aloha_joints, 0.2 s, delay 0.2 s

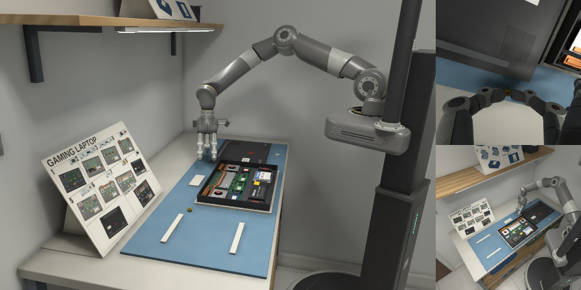R joints -2 64 31 75 -49 59 -112, 671 238 46, -4 4 -100, -71 71 5, 7, tips 0 -17 159, 30 125 156, 0 13 161, -30 126 156. Torso joints 872. Base. Camera -390 1315 593, 64 -70 -32, -73 -68 2
[-0.027, 1.117, 0.539, 1.312, -0.848, 1.037, -1.955, 0.05, 0.000, -0.017, 0.159, 0.030, 0.125, 0.156, 0.000, 0.013, 0.161, -0.030, 0.126, 0.156, 0.872, 0.000, 0.000, 0.000]

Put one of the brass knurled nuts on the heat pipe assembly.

[0.007, 1.018, 0.632, 1.525, -0.936, 1.005, -2.199, 0.00, 0.000, -0.007, 0.152, 0.030, 0.125, 0.156, 0.000, -0.003, 0.151, -0.030, 0.126, 0.156, 0.873, 0.000, 0.000, 0.000]
